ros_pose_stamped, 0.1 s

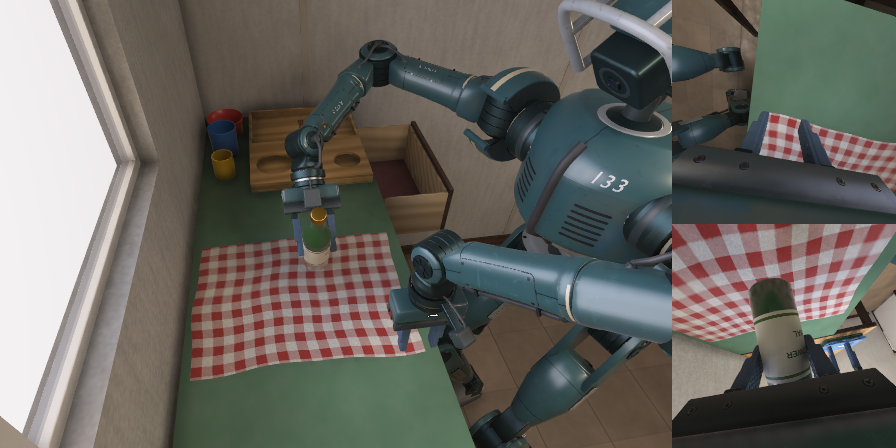R 477 -201 924, 17 69 -70, -97 25 1, 53. L 395 48 900, 1 1 -100, 96 -27 1, 42. Base. Camera 691 351 1544, -31 -66 -69, -91 41 1
right_pose: {position: {x: 0.4768, y: -0.2006, z: 0.9238}, orientation: {x: -0.564, y: 0.730, z: 0.243, w: 0.301}}
right_gripper: {position: 0.0529}
left_pose: {position: {x: 0.3952, y: 0.0476, z: 0.9004}, orientation: {x: -0.796, y: -0.605, z: -0.005, w: 0.000}}
left_gripper: {position: 0.0421}
base: {forward: 0.0000, left: 0.0000, turn_left: 0.000}

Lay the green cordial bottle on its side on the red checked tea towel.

right_pose: {position: {x: 0.4740, y: -0.1991, z: 0.9205}, orientation: {x: -0.582, y: 0.754, z: 0.194, w: 0.236}}
right_gripper: {position: 0.0421}
left_pose: {position: {x: 0.3948, y: 0.0479, z: 0.9004}, orientation: {x: -0.796, y: -0.605, z: -0.005, w: 0.000}}
base: {forward: -0.0001, left: -0.0001, turn_left: 0.000}
